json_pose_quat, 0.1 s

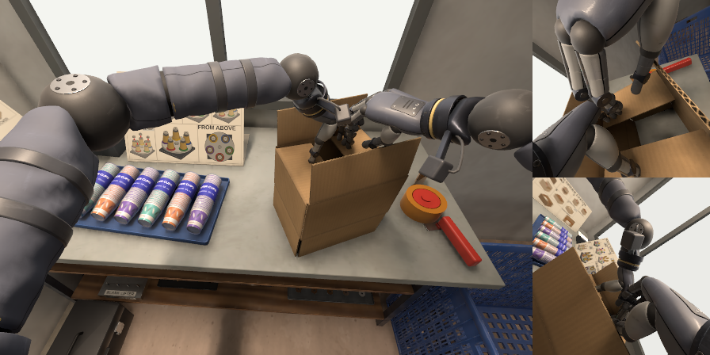R 550 -158 1088, 47 15 -87, 53 74 41, 22, tips 15 27 124, 21 64 126, 4 64 125, -13 65 122, -28 67 109. L 596 -119 1012, 0 -2 -100, -56 83 -2, 91, tips 15 7 124, 21 -100 125, 5 -100 125, -13 -100 122, -35 -103 102. Base. Head 4 46. Camera 130 5 1391, 70 4 -72, 6 -100 0
{"right": {"position": [0.550, -0.158, 1.088], "rotation": [0.204, 0.324, 0.911, 0.154], "gripper": 0.022, "thumb": [0.015, 0.027, 0.124], "index": [0.021, 0.064, 0.126], "middle": [0.004, 0.064, 0.125], "ring": [-0.013, 0.065, 0.122], "little": [-0.028, 0.067, 0.109]}, "left": {"position": [0.596, -0.119, 1.012], "rotation": [0.000, 0.292, -0.956, 0.008], "gripper": 0.091, "thumb": [0.015, 0.007, 0.124], "index": [0.021, -0.100, 0.125], "middle": [0.005, -0.100, 0.125], "ring": [-0.013, -0.100, 0.122], "little": [-0.035, -0.103, 0.102]}, "base": [0.000, 0.000, 0.000], "head": [0.062, 0.800]}

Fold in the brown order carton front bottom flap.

{"right": {"position": [0.541, -0.161, 1.117], "rotation": [0.182, 0.356, 0.906, 0.136], "gripper": 0.021, "thumb": [0.015, 0.028, 0.124], "middle": [0.004, 0.065, 0.125], "ring": [-0.013, 0.066, 0.122]}, "left": {"position": [0.596, -0.118, 1.009], "rotation": [0.002, 0.294, -0.956, 0.007], "gripper": 0.090, "thumb": [0.017, 0.006, 0.124], "middle": [0.005, -0.099, 0.125], "ring": [-0.013, -0.099, 0.122], "little": [-0.035, -0.101, 0.103]}, "base": [0.000, 0.000, -0.001]}
